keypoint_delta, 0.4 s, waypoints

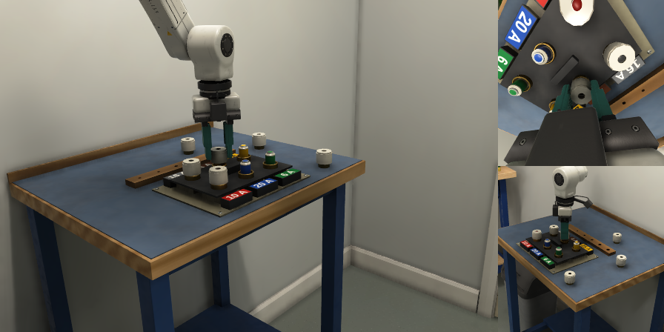R -76 309 1001, 0 100 0, -98 0 -19, 33. Base. Camera 373, -1 32 95, 100 3 0

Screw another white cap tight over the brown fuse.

R500500500516501486483501515 B500500500
